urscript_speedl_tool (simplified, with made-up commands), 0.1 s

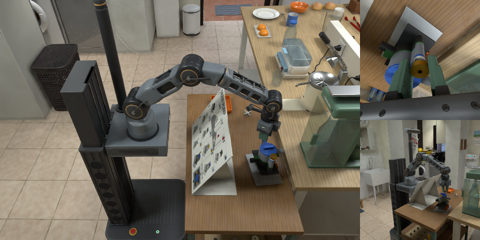R 334 914 856, 1 100 0, 63 -1 78, 27. Base. Camera 1964, -3 69 73, 100 4 0

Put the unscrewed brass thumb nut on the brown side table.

speedl(in_tool([-0.002, 0.000, -0.102, 0.00, 0.00, 0.00]), a=5)
rq_move(210)
set_base([0.000, 0.000, 0.00])
